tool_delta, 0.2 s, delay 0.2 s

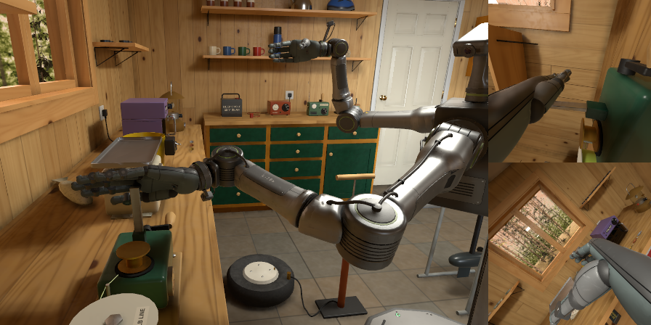R 162 -73 1359, -64 11 -76, -76 0 64, 114, tips 18 -13 147, 25 124 148, 5 125 149, -15 125 145, -33 123 122. L -216 299 565, -34 53 -77, 90 43 -10, 36, tips 66 -123 89, 32 -171 116, 5 -183 121, -21 -173 116, -47 -143 105. Camera 1330, 0 28 96, 100 -1 0

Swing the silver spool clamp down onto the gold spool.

R500500500500500500500 L498513528492523477499t500500499m500501501l499497496
